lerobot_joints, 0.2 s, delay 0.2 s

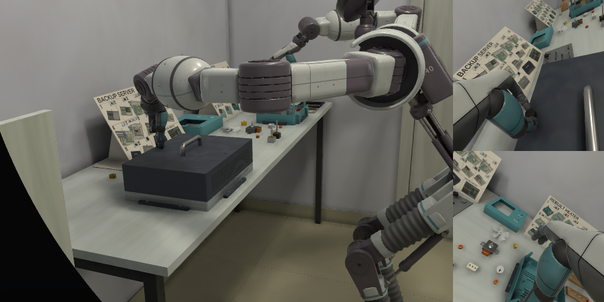R joints 61 105 -23 127 82 -56 38, 582 -463 1014, 0 0 -100, 100 0 0, 119, tips 21 -28 143, 30 144 145, 6 145 145. L joints 131 68 -100 97 111 -51 -32, 765 355 918, 4 -3 -100, -61 79 -5, 8, tips 26 -40 153, 23 -80 154, 9 -56 79. Torso joints 336. Base. Camera -32 1628 1325, 38 -88 -29, -92 -39 -4
{"right_j1.pos": 61.2, "right_j2.pos": 104.9, "right_j3.pos": -22.7, "right_j4.pos": 127.2, "right_j5.pos": 82.2, "right_j6.pos": -55.7, "right_j7.pos": 37.8, "right_grip.pos": 100, "right_thumb_x.pos": 21.4, "right_thumb_y.pos": -28.3, "right_thumb_z.pos": 143.1, "right_index_x.pos": 30.5, "right_index_y.pos": 143.9, "right_index_z.pos": 144.8, "right_middle_x.pos": 6.2, "right_middle_y.pos": 144.8, "right_middle_z.pos": 145.1, "left_j1.pos": 130.8, "left_j2.pos": 68.4, "left_j3.pos": -100.1, "left_j4.pos": 97.0, "left_j5.pos": 111.2, "left_j6.pos": -50.7, "left_j7.pos": -31.6, "left_grip.pos": 7, "left_thumb_x.pos": 26.1, "left_thumb_y.pos": -39.8, "left_thumb_z.pos": 152.7, "left_index_x.pos": 23.1, "left_index_y.pos": -80.2, "left_index_z.pos": 154.5, "left_middle_x.pos": 9.0, "left_middle_y.pos": -55.8, "left_middle_z.pos": 78.9, "t1.pos": 336.5, "forward.pos": 0.0, "left.pos": 0.0, "turn_left.pos": 0.0}

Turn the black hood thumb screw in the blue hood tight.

{"right_j1.pos": 61.1, "right_j2.pos": 104.8, "right_j3.pos": -23.0, "right_j4.pos": 127.3, "right_j5.pos": 81.9, "right_j6.pos": -55.5, "right_j7.pos": 38.0, "right_grip.pos": 100, "right_thumb_x.pos": 21.8, "right_thumb_y.pos": -28.4, "right_thumb_z.pos": 143.2, "right_index_x.pos": 30.5, "right_index_y.pos": 143.9, "right_index_z.pos": 144.9, "right_middle_x.pos": 6.2, "right_middle_y.pos": 144.2, "right_middle_z.pos": 145.8, "left_j1.pos": 127.9, "left_j2.pos": 65.2, "left_j3.pos": -97.1, "left_j4.pos": 90.2, "left_j5.pos": 122.1, "left_j6.pos": -59.7, "left_j7.pos": -53.3, "left_grip.pos": 0, "left_thumb_x.pos": 19.7, "left_thumb_y.pos": -62.7, "left_thumb_z.pos": 144.7, "left_index_x.pos": 27.1, "left_index_y.pos": -55.1, "left_index_z.pos": 145.5, "left_middle_x.pos": 9.0, "left_middle_y.pos": -55.9, "left_middle_z.pos": 78.9, "t1.pos": 339.4, "forward.pos": 0.1, "left.pos": 0.1, "turn_left.pos": 0.0}
